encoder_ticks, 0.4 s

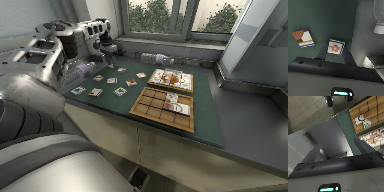R joints 145 21 -113 80 -41 101 -127, 399 -99 261, 0 0 -100, 0 100 0, 110. L joints 108 53 -119 34 108 -91 -22, 498 573 27, 0 0 -100, 2 100 0, 46. Torso joints 220. Base. Head 34 42. Camera 109 47 300, 61 42 -67, 56 -83 0
3699,2293,764,2959,1583,3193,600,110,3279,2652,692,2439,3275,1015,1792,46,220,0,0,2048,2439,2526

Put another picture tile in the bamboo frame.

3699,2293,764,2960,1583,3193,600,110,3304,2656,696,2458,3263,995,1785,40,220,0,0,2048,2438,2526
